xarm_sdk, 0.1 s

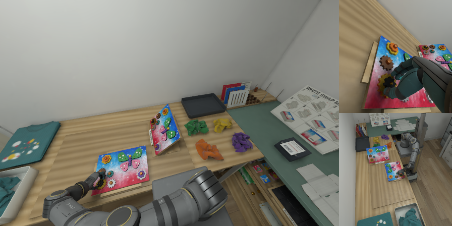R 257 466 56, 0 -2 -100, 87 -49 1, 32, tips 13 16 104, 18 59 106, 3 61 105. Base. Camera 17 141 748, 67 -17 -72, -25 -97 0
arm.set_servo_cartesian([257.4, 466.3, 56.1, 179.7, 0.9, 60.7])
arm.set_gripper_position(335)
arm.move_thumb(12.8, 15.6, 104.4)
arm.move_index(18.0, 59.1, 105.5)
arm.move_middle(3.2, 60.8, 105.3)
base.move(0.0, 0.0, 0.0)

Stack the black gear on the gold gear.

arm.set_servo_cartesian([256.4, 466.4, 72.2, 179.7, 1.0, 60.7])
arm.set_gripper_position(386)
arm.move_thumb(12.8, 13.9, 104.4)
arm.move_index(18.0, 62.3, 105.5)
arm.move_middle(3.2, 62.4, 105.3)
